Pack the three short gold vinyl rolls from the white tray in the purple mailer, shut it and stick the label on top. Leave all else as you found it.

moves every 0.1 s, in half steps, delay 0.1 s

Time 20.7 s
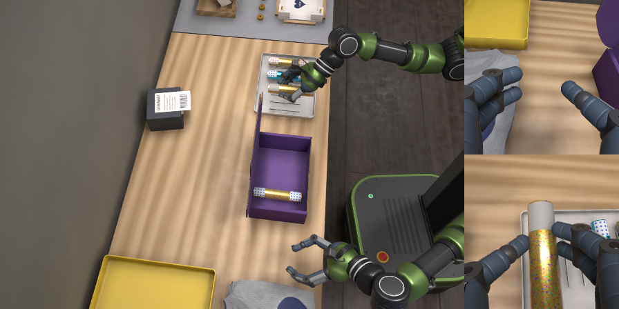C561 R531766459436573523515482597022t500480645i512519647m488521647e654739462 L529762324415550518521500598040t500529646i512472647m488472647e645738345

R500498488496500501500
R498498472490500501500
R495496440482500503500
R493496414477500506500
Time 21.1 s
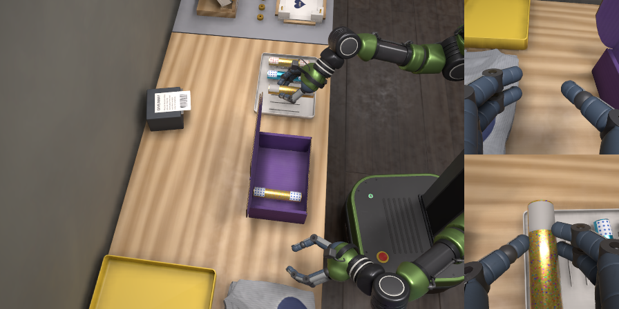C561 R530766458436574521515484598022t500480645i512518646m488521647e654739462 L530762324415550518521500598040t500529646i512472647m488472647e645738345

R488494391475500506500
R486494377476498504500
R482494369482498503500
R480496366488498502500t500510497i500493498m500491497
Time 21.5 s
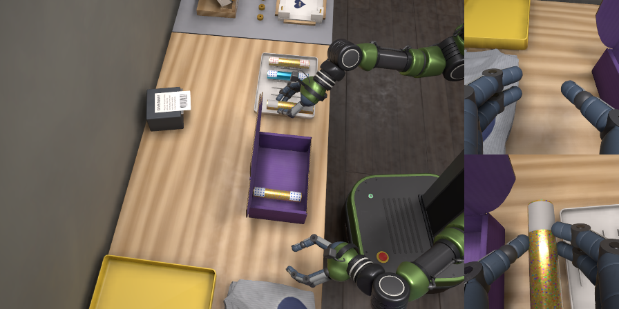C561 R528765441434574512515498599022t500480645i512518646m488521647e652739462 L530762324415550518521500598040t500529646i512472647m488472647e645738345

R478496366t500511496i500492498m500490497
R476494366t500512495i500491497m500489496
R476494366t500512496
R476498370
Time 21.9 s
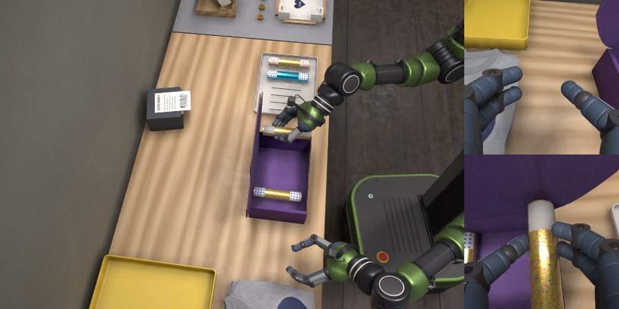C561 R524765417433574508515503599022t500481645i512518646m488521647e644739459 L529762324415550518521500598040t500529646i512472647m488472647e645738345

R481522390t500511496
R487548413
R495580450
R497594478
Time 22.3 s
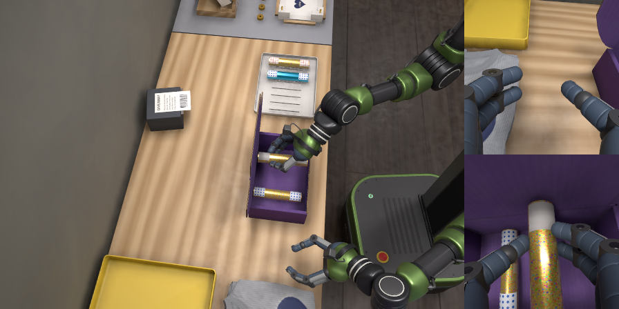C561 R520768397433574508515503599021t500481645i512518646m488521647e635737452 L529762324415550518521500598040t500529646i512472647m488472647e645738345

R500594498498500500500
R498580502
R499560504
R496542503t500507498i500495499m500493498
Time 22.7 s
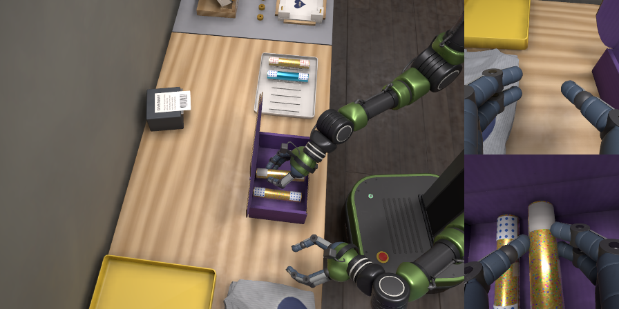C561 R519784394433574507515503599021t500481645i512517646m488521647e634736451 L530762324415550518521500598040t500529646i512472647m488472647e645738345

R498524502t500502499i500498499m500498499
Rt500499500i500501500m500501500
Rt500498500i500502500m500502500
Rt500497500i500503500m500503500
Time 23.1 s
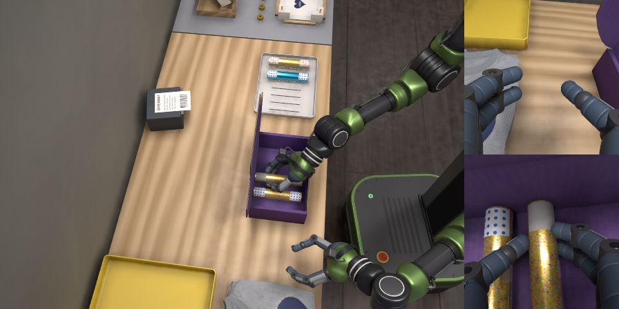C561 R519790394433574507515504599023t500479645i512518646m488522647e633736450 L529762324415550518521500598040t500529646i512472647m488472647e645738345

Rt500496500i500504500m500504500
Rt500496500i500506500
hold
Rt500498501
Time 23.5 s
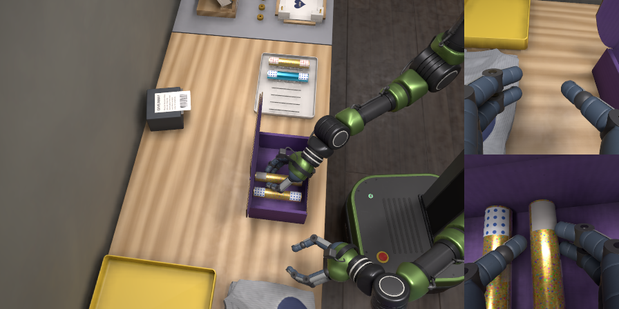C561 R519790394433574507515504599031t500475645i512522646m488526647e633736450 L530762324415550518521500598040t500529646i512472647m488472647e645738345

Rt500498501
hold
Rt500499500
hold
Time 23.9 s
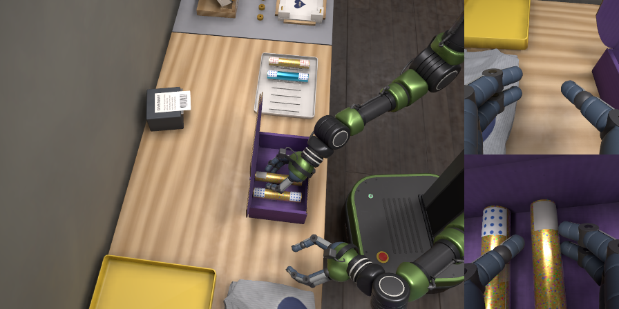C561 R519790394433574507515504599035t500473646i512525646m488526647e633736450 L529762324415550518521500598040t500529646i512472647m488472647e645738345

hold
R502486502
R502470502
R504442501
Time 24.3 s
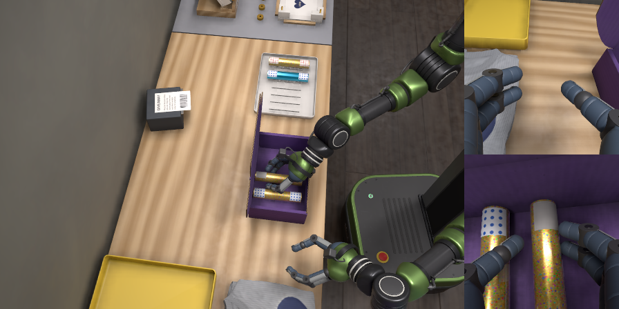C561 R519789394433574507515504599036t500473646i512526646m488527647e633736450 L529762324415550518521500598040t500529646i512472647m488472647e645738345

R504418501t500499500i500501501
R505394503
R506386513502500500500
R509406547506500499500
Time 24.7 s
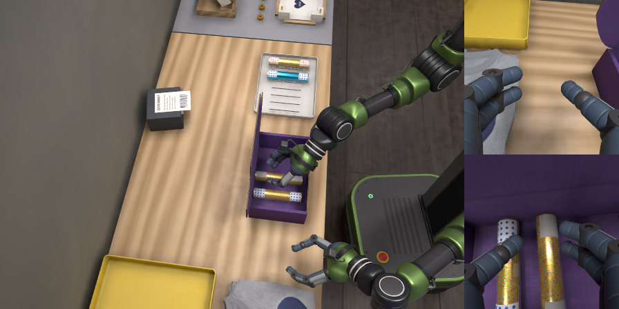C561 R519777394433574507514504599037t500472646i512526647m488526647e634736451 L530762324415550518521500598040t500529646i512472647m488472647e645738345

R513438585510500499500
R517472615512500498500
R517488627514502498500
R520498633514502498500
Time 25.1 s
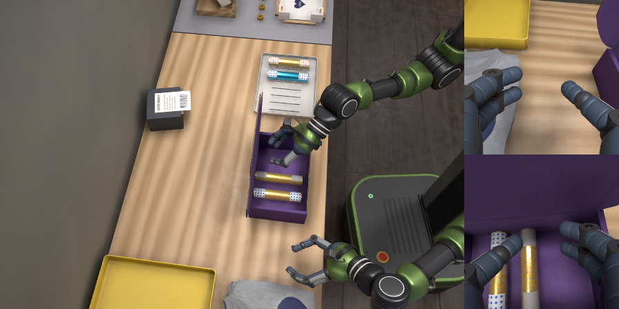C561 R521765406434574510514499599037t500472646i512527647m488526647e637737454 L529762324415550519521500598040t500529646i512472647m488472647e645738345

R518500633514502498500
R518504633514500498500
R518506631512500498500
R520508631510500499500
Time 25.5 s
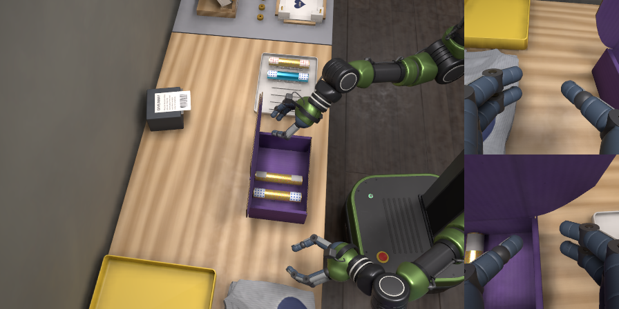C561 R524765428435574516514491599037t500472646i512527647m488526647e645739460 L530762324415550518521500598040t500529646i512472647m488472647e645738345

R520510631508502499500
R520512633
R518514633
R518516631
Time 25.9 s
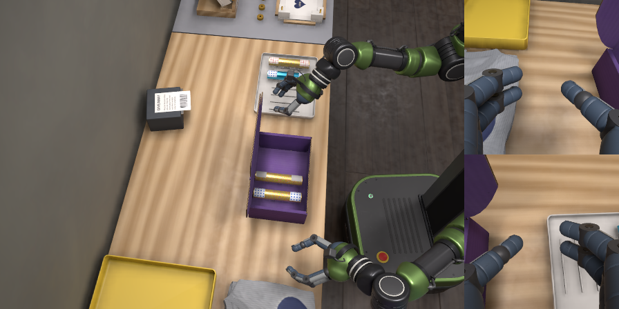C561 R527766451435574520514486598037t500472646i512527647m488526647e650739462 L530762324415550518521500598040t500529646i512472647m488472647e645738345

R518516631
R518518631
R520518631
R518516631
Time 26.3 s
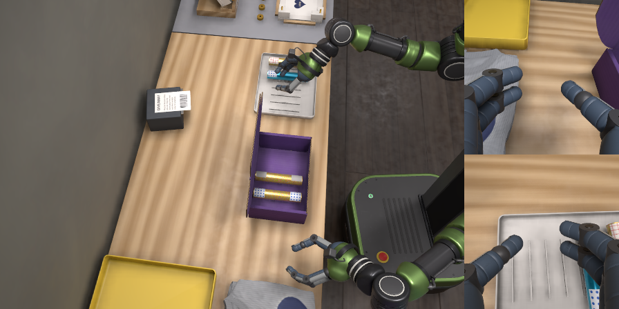C561 R530769474435574520514486598037t500472646i512527647m488526647e652739462 L530762324415550518521500598040t500529646i512472647m488472647e645738345

R519516629
R516516623
R517516611
R513510585
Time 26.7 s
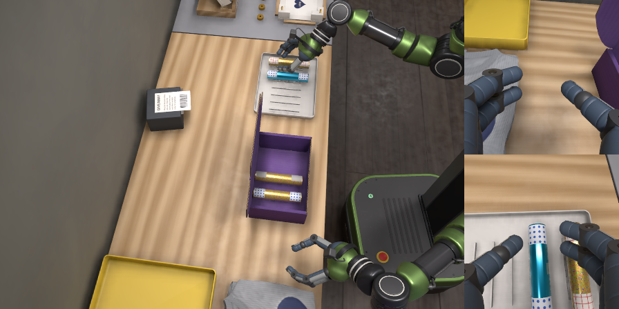C561 R533772496435574520515486598037t500472646i512527647m488526647e649739464 L529762324415550518521500598040t500529646i512472647m488472647e645738345

R511506557
R506502529
R504500512
hold
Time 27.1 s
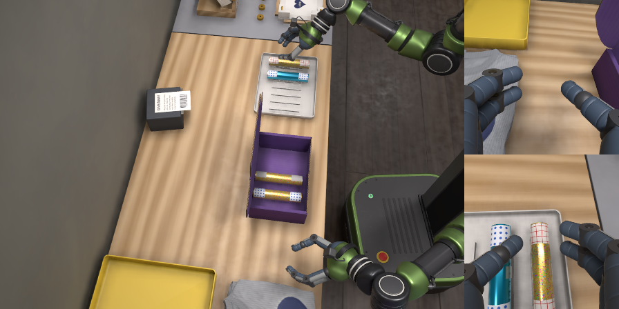C561 R534774508435573520515486598037t500472646i512527647m488526647e645739467 L529762325415550518521500598040t500529646i512472647m488472647e645738345

hold
R502508500498500500500
R502520502494500501500
R502540502490500501500
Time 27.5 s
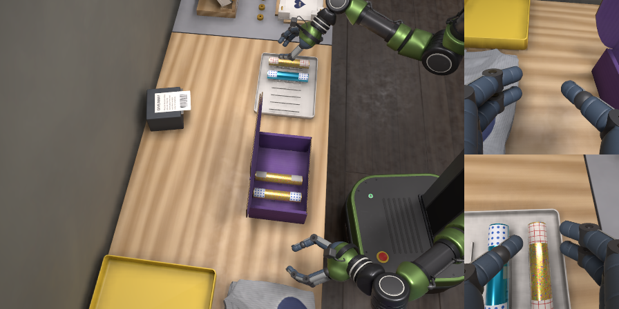C561 R534775508435574520515487598037t500472646i512527647m488526647e645739467 L530762324415550518521500598040t500529646i512472647m488472647e645738345

R502554502488500504500
R502560502
R502556502
R502544500498500500500
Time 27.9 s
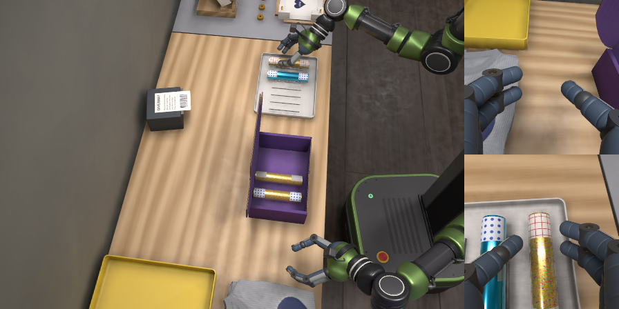C561 R534784508434574516515492599037t500472646i512527647m488526647e645738468 L529762324415550518521500598040t500529646i512472647m488472647e645738345

R502532500
R502518500
hold
Rm500501500
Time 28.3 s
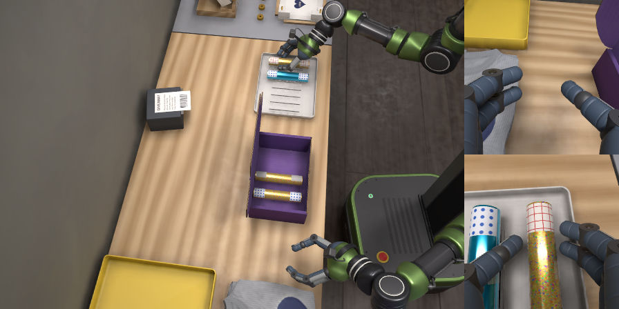C561 R534789508434574515515493599037t500472646i512527647m488525647e644738468 L530762324415550518521500598040t500529646i512472647m488472647e645738345

Rt500505500i500495500m500496500
Ri500494500m500495500
Rt500505500i500494500
Rt500505500i500494500m500495500
Rt500505500m500496500
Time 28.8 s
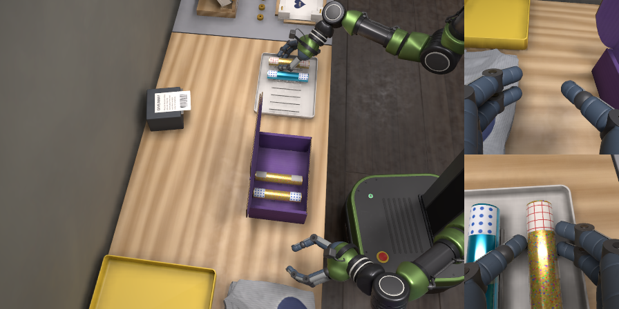C561 R534790508434574515515493599028t500476646i512522647m488521647e644738468 L529762324415550518521500598040t500529646i512472647m488472647e645738345

Rt500505499i500497499m500497499
Rt500509496i500494497m500493497
Rt500512495i500492496m500490496
R502496500i500492497
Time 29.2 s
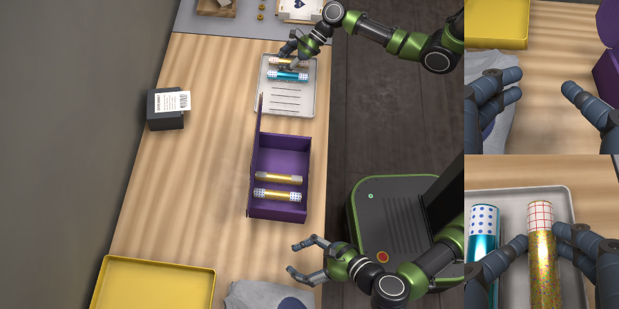C561 R534790508434574515515493599023t500479646i512518647m488521647e644738468 L529762324415550518521500598040t500529646i512472647m488472647e645738345

R502488500t500512496i500491497m500488496
R502472500
R502448498
R501426492
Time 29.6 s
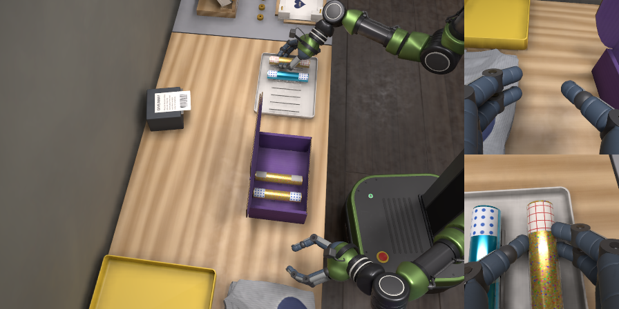C561 R534788508434574515515493599022t500480645i512518646m488520646e644738468 L529762324415550518521500598040t500529646i512472647m488472647e645738345

R501416465
R499416437
R497428415
R497438413
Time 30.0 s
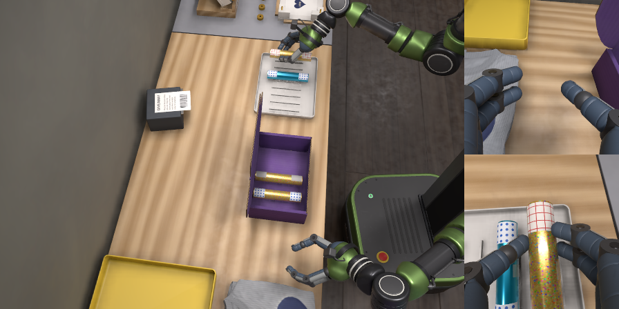C561 R534775504434574515515493599022t500480645i512518646m488520646e646739466 L529762325415550518521500598040t500529646i512472647m488472647e645738345

R497456430
R499470452
R500484474
hold
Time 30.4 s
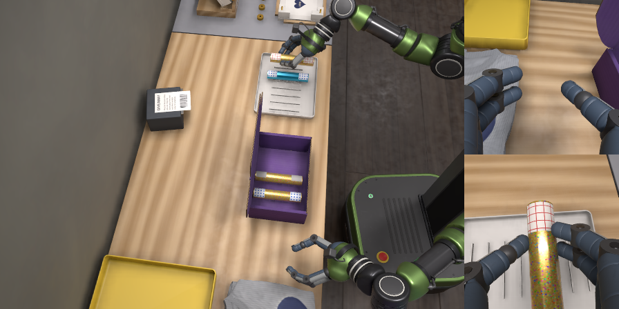C561 R533767491435574516515493599022t500480645i512518646m488520646e650739464 L530762324415550518521500598040t500529646i512472647m488472647e645738345

hold
hold
R500500488498500500500 L501498504
R500500472496500501500 L500500510500500498500
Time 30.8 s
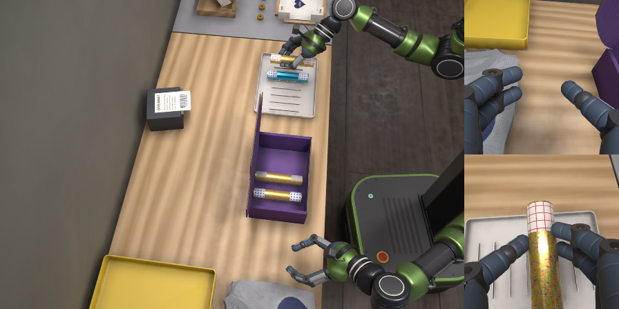C561 R533766489434574515515493599022t500480645i512518646m488520646e650739463 L529762324415550518521500598040t500529646i512472647m488472647e645738345

R497498440492500501500 L495500521499498494500
R493498412490500501500 L494502529499498492500t500499500
R491496386488500502500 L492502538499498490500
R489496372486500502500 L490502542498498488500
